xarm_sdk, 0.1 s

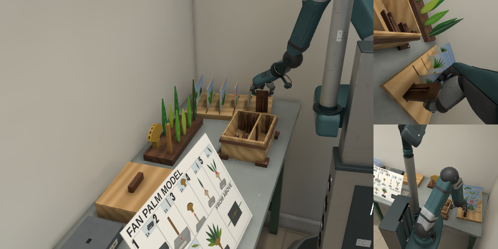R 307 400 110, 43 -1 -90, 1 100 0, 30, tips 15 15 124, 16 77 125, 6 43 71. Base. Camera -1212 320 833, 83 23 -50, 24 -97 -5
arm.set_servo_cartesian([307.5, 400.2, 109.9, 179.9, 25.6, 179.2])
arm.set_gripper_position(262)
arm.move_thumb(15.2, 15.4, 124.0)
arm.move_index(15.6, 77.0, 125.3)
arm.move_middle(6.1, 43.1, 71.1)
base.move(0.0, 0.0, 0.0)

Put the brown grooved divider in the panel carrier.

arm.set_servo_cartesian([307.5, 400.2, 110.1, 179.9, 25.6, 179.2])
arm.set_gripper_position(129)
arm.move_thumb(16.2, 31.5, 121.3)
arm.move_index(17.2, 61.0, 122.3)
arm.move_middle(6.1, 43.1, 67.1)
